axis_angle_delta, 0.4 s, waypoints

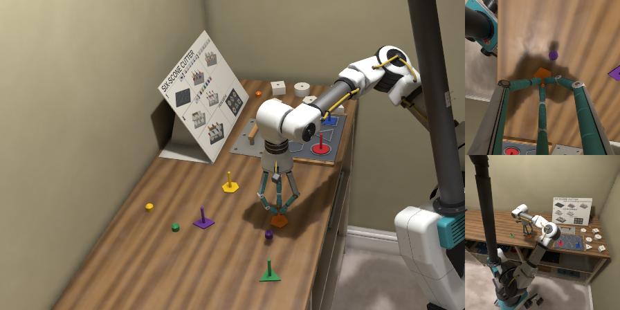R 477 189 50, 0 0 -100, 95 30 0, 6, tips 0 -9 200, 8 5 200, -8 4 200. Base. Camera -401 912 1074, 67 -45 -59, -60 -80 -7

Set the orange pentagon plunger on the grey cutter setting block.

position: 0.0 -0.2 0.8; gripper: 0.0; thumb: 0.0 0.6 -0.2; index: -0.7 -0.4 -0.3; middle: 0.5 -0.3 -0.2
